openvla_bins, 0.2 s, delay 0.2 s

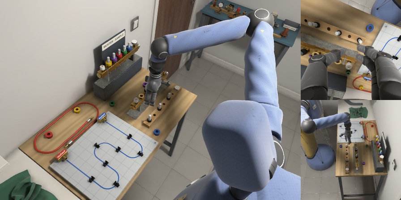R 10 -8 1269, -8 65 75, -31 70 -64, 33, tips 0 -28 177, 15 27 178, -15 27 178. Camera 1118, 9 -66 -75

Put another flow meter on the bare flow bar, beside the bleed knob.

125 147 136 132 99 95 54 128 128 128 128 128 128 128 128 128
